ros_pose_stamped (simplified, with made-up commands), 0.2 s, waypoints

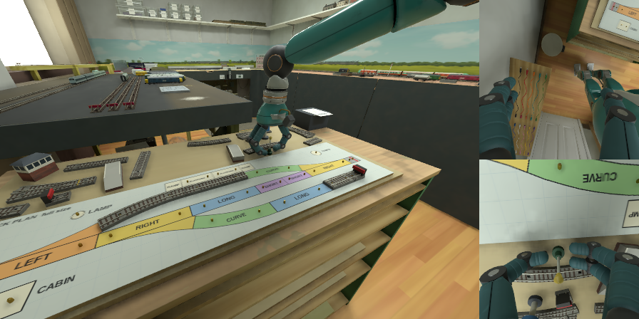R 453 -442 15, 0 2 -100, 32 95 2, 28, tips 0 -23 129, 12 22 130, -12 22 131. L 272 377 342, 0 0 -100, -9 -100 0, 126, tips 0 75 145, 12 -74 147, -12 -74 147. Base. Head -43 30. Camera 174 -62 254, 64 -59 -49, -68 -73 0
right_pose: {position: {x: 0.4526, y: -0.4419, z: 0.0155}, orientation: {x: 0.160, y: 0.987, z: 0.008, w: 0.001}}
right_gripper: {position: 0.0277}
right_thumb: {thumb_x: 0.0000, thumb_y: -0.0233, thumb_z: 0.1290}
right_index: {index_x: 0.0115, index_y: 0.0216, index_z: 0.1304}
right_middle: {middle_x: -0.0115, middle_y: 0.0215, middle_z: 0.1306}
left_pose: {position: {x: 0.2724, y: 0.3768, z: 0.3420}, orientation: {x: 0.999, y: -0.045, z: 0.000, w: 0.002}}
left_gripper: {position: 0.1261}
left_thumb: {thumb_x: 0.0000, thumb_y: 0.0751, thumb_z: 0.1454}
left_index: {index_x: 0.0115, index_y: -0.0741, index_z: 0.1465}
left_middle: {middle_x: -0.0115, middle_y: -0.0741, middle_z: 0.1465}
base: {forward: 0.0000, left: 0.0000, turn_left: 0.000}
head: {pan: -0.752, tilt: 0.516}

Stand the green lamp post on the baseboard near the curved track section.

right_pose: {position: {x: 0.4520, y: -0.4422, z: 0.0096}, orientation: {x: 0.160, y: 0.987, z: 0.008, w: 0.002}}
right_thumb: {thumb_x: 0.0000, thumb_y: -0.0234, thumb_z: 0.1290}
right_index: {index_x: 0.0115, index_y: 0.0219, index_z: 0.1305}
right_middle: {middle_x: -0.0115, middle_y: 0.0218, middle_z: 0.1307}
base: {forward: -0.0001, left: -0.0001, turn_left: 0.000}
head: {pan: -0.749, tilt: 0.515}
